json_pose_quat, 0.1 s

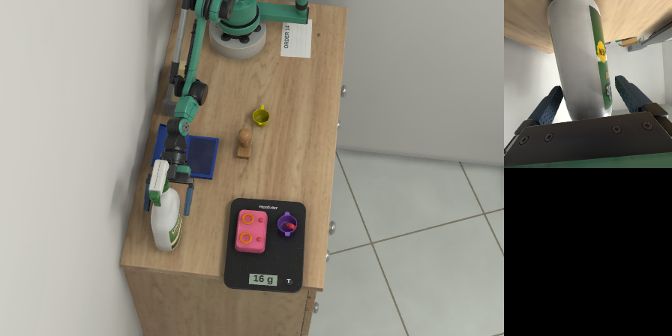R 553 -81 86, 94 0 -35, 0 100 0, 76. Camera 1365 193 1698, -50 -6 -86, -12 99 1
{"arm": {"position": [0.553, -0.081, 0.086], "rotation": [0.572, 0.000, 0.820, -0.001], "gripper": 0.076}}

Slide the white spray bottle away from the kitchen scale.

{"arm": {"position": [0.540, -0.080, 0.089]}}
